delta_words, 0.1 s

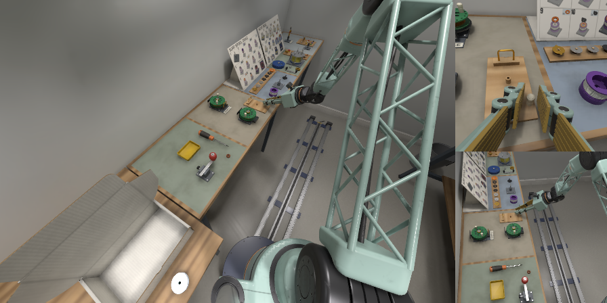R 275 685 905, -52 61 59, 75 0 66, 25. Base. Camera 725, 0 82 58, 100 0 0

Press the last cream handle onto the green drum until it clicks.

R right 0 tipaway 0 close 25 B500500500
